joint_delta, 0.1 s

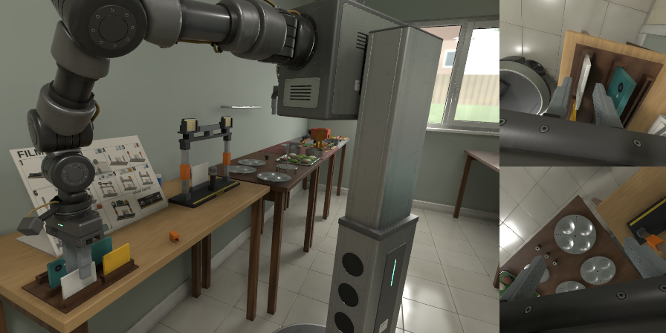R joints 116 30 -115 99 -75 20 157, 543 -250 369, 0 0 -100, 0 100 0, 110. L joints 95 103 -144 93 -40 -3 15, 151 679 67, 0 0 -100, 90 45 1, 31. Torso joints 857. Camera -455 720 417, 77 -60 -23, -61 -79 4

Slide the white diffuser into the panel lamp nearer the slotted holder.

R499499500499500500499500 L500498500499499501501469
